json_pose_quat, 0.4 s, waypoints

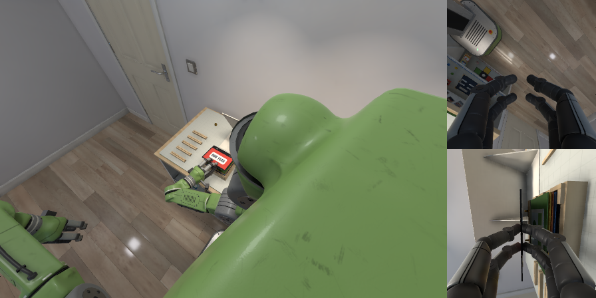R 357 -360 111, -12 -98 -17, -1 17 -99, 0, tips 19 -6 145, 18 6 146, -18 7 146, -18 -7 145. L 543 200 208, 0 0 -100, 73 68 0, 15, tips 19 16 146, 18 -15 146, -18 -16 147, -18 16 147. Base. Head -54 54. Camera 76 -59 817, 34 -47 -81, -81 -58 0
{"right": {"position": [0.357, -0.360, 0.111], "rotation": [0.048, -0.036, -0.763, 0.644], "gripper": 0.000, "thumb": [0.019, -0.006, 0.145], "index": [0.018, 0.006, 0.146], "middle": [-0.018, 0.007, 0.146], "ring": [-0.018, -0.007, 0.145]}, "left": {"position": [0.543, 0.200, 0.208], "rotation": [0.001, -0.401, -0.916, 0.001], "gripper": 0.015, "thumb": [0.019, 0.016, 0.146], "index": [0.018, -0.015, 0.146], "middle": [-0.018, -0.016, 0.147], "ring": [-0.018, 0.016, 0.147]}, "base": [0.000, 0.000, 0.000], "head": [-0.947, 0.950]}

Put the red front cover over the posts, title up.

{"right": {"position": [0.358, -0.363, 0.111], "rotation": [0.045, -0.021, -0.786, 0.617], "thumb": [0.019, 0.014, 0.135], "index": [0.018, -0.022, 0.128], "middle": [-0.018, -0.023, 0.127], "ring": [-0.018, 0.022, 0.127]}, "left": {"index": [0.018, -0.016, 0.146]}}
